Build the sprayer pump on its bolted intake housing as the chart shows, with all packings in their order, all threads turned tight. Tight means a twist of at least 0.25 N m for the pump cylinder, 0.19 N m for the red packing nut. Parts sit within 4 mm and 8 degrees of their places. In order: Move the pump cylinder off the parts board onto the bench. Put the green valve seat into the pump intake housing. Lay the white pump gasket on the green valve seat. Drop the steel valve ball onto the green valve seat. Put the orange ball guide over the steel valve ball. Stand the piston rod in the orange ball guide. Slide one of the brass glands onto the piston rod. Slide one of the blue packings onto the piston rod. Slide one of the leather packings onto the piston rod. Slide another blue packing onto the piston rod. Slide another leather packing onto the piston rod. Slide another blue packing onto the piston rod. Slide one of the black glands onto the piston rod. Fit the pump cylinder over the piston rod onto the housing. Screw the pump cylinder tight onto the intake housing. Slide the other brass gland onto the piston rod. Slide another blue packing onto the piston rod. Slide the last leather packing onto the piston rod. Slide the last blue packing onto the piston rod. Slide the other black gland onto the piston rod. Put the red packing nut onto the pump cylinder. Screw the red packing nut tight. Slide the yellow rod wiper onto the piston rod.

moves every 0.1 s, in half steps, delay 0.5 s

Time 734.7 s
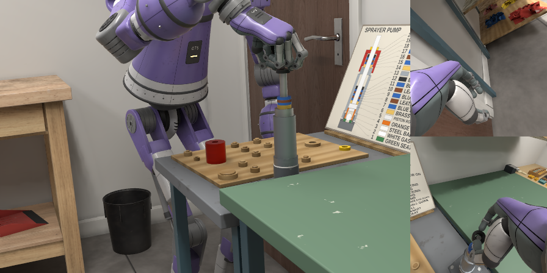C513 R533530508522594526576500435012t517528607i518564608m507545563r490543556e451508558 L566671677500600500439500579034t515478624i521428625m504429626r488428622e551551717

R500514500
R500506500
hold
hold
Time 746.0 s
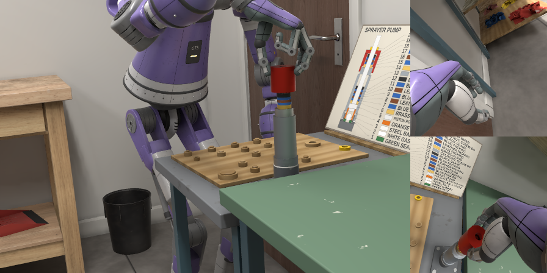C513 R533526508500600502600500492040t515519624i524574626m506573625r490543555e460502556 L566671677500600500439500579034t515478624i521428625m504429626r488428622e551551717

R500510500
R500510502
R500510502e495498497
R500510500
R500510498
R500510500
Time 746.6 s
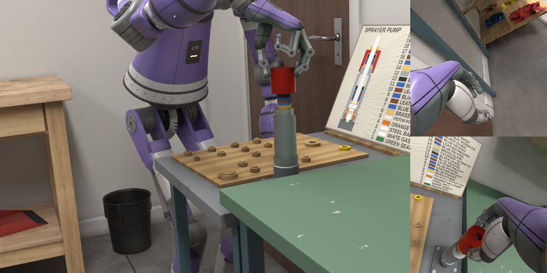C513 R533528508500600502600500492040t515519624i524574626m506573625r490543555e460502556 L566671677500600500439500579034t515478624i521428625m504429626r488428622e551551717

R500510500
R500510500
R500510500
R500510500
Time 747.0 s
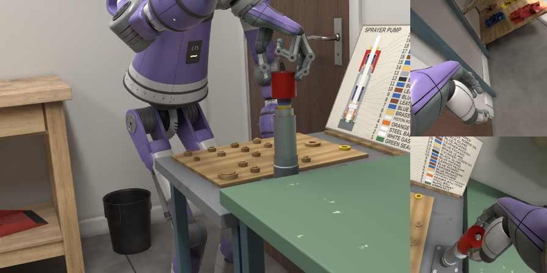C513 R533530508500600502600500492040t515519624i524574626m506573625r490543555e459502556 L566671677500600500439500579034t515478624i521428625m504429626r488428622e551551717

R498508500
R498508500
R500506500
R500508500
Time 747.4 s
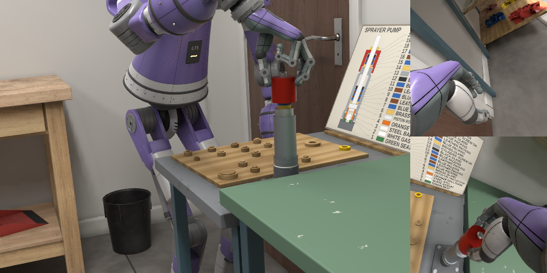C513 R533532508500600502600500492040t515519624i524574626m506573625r490543555e459504556 L566671677500600500439500579034t515478624i521428625m504429626r488428622e551551717

R500508500
R500508500
hold
R500500500
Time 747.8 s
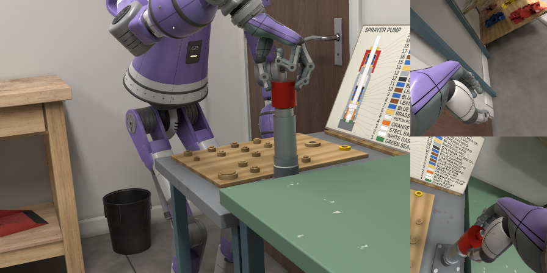C513 R533534508500600502600500492040t515519624i524574626m506573625r490543555e459505557 L566671677500600500439500579034t515478624i521428625m504429626r488428622e551551717

hold
hold
hold
hold
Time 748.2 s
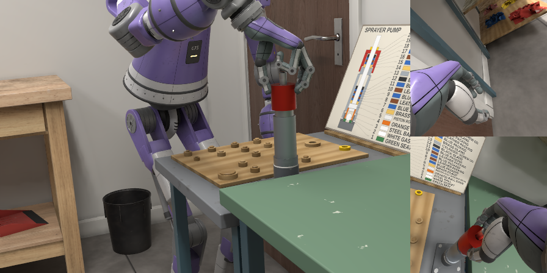C513 R533535508501600502600499492040t515519624i524574626m506573625r490543555e459505557 L566671677500600500439500579034t515478624i521428625m504429626r488428622e551551717

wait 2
R500500500498506500500
R498500500496516501500
R498500500496530501500
R500500500498546500500
R498502500500572500500
R500502500500592500500
R500502500500602500500
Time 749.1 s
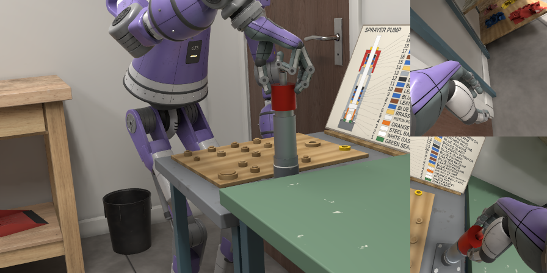C513 R533535508500600501599500487040t515519624i524574626m506573625r490543555e457506557 L566671677500600500439500579034t515478624i521428625m504429626r488428622e551551717

R500500500502604500500
R500502500502608500500
R502500500500606500500
R502500500500606502500
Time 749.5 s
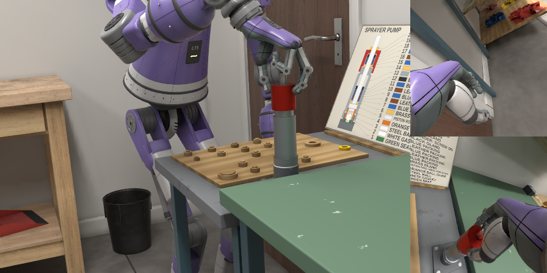C513 R532535508500600500587500450040t515519624i524574626m506574625r490543555e452510558 L566671677500600500439500579034t515478624i521428625m504429626r488428622e551551717

R502500500500608502500
R502500500500608502500e599474517
R502500500500602500500
R502502500500592502500t504518497e590450521
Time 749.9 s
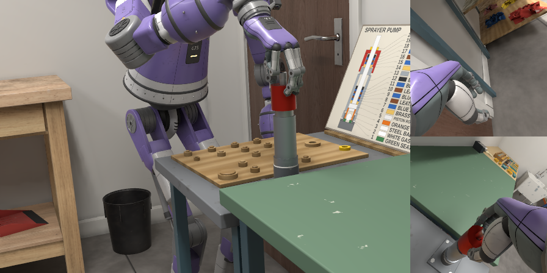C513 R532535508501600500521500402040t514519624i524574626m506573625r490543555e461512560 L566671677500600500439500579034t515478624i521428625m504429626r488428622e551551717

R502502500500578502500e573428513
R502500500500566500500e563422511
R500500498502540500500
R500500498502516500500
